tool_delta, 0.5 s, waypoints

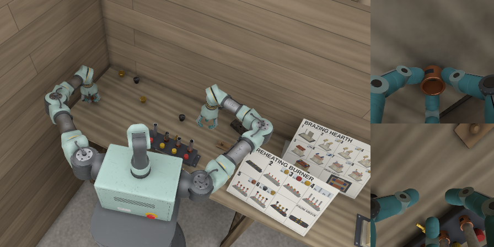R 238 1242 897, 0 100 -1, -18 -1 -98, 36, tips 0 -26 146, 23 13 146, -23 13 147. L -417 1355 1111, -4 99 13, -73 6 -68, 23, tips 0 20 146, 17 -10 146, -17 -10 147. Base. Camera 2232, 8 81 58, 99 -10 0

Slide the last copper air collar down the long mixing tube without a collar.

R500500500500500500501t500500500i500500500m500500500 L566475414503503525485t500492497i489505495m511508495 B500500500
